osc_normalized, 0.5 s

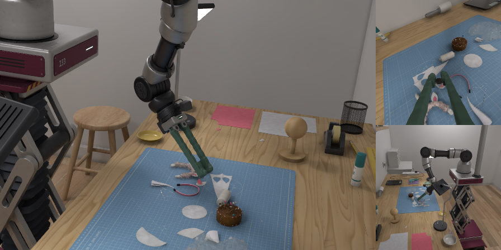R 525 18 51, 65 -25 -72, -36 -93 0, 13. Camera 703 -1132 640, -18 91 -37, 97 22 7

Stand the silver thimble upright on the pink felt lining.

[0.007, -0.003, -0.039, -0.001, 0.000, 0.004, 0.83]
